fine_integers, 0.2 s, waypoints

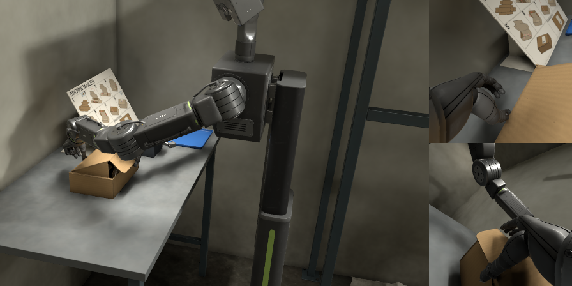R 426 45 980, 32 66 -68, 30 61 73, 81, tips 14 -11 103, 18 89 104, 3 90 105, -10 90 102, -24 88 86. L 631 -1 930, -13 -22 -97, -86 51 0, 32, tips 11 -19 104, 20 -63 105, 5 -63 105, -8 -34 56, -18 -33 50. Base. Camera -125 1455 1699, 16 -91 -39, -98 -20 7
42631,4488,98013,6203,26585,11587,8060,1357,-1103,10305,1788,8912,10423,342,8978,10530,-1050,8986,10248,-2364,8801,8565,63126,-72,93037,14391,-25246,1877,3151,1128,-1896,10393,1986,-6286,10520,519,-6328,10531,-817,-3377,5572,-1783,-3274,5037,0,0,0

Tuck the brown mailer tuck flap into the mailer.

44939,4051,98758,7256,25637,11800,8013,588,-760,10332,1842,8909,10432,338,8978,10529,-1056,9003,10243,-2352,8809,8581,62834,-127,92741,14457,-25217,1969,4497,1581,-604,10477,1983,-6298,10520,516,-6321,10535,-821,-3380,5494,-1762,-3276,5050,2,1,-1
